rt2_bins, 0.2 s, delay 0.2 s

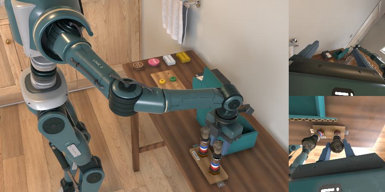R 436 -587 139, -1 1 -100, 23 -97 -2, 39. L 388 209 520, 65 -76 -7, -73 -64 23, 110. Base. Camera -71 -1198 962, 29 72 -63, 93 -38 -1

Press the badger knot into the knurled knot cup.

0 128 128 124 128 128 128 188 128 128 128 128 128 128 0 128 128 128
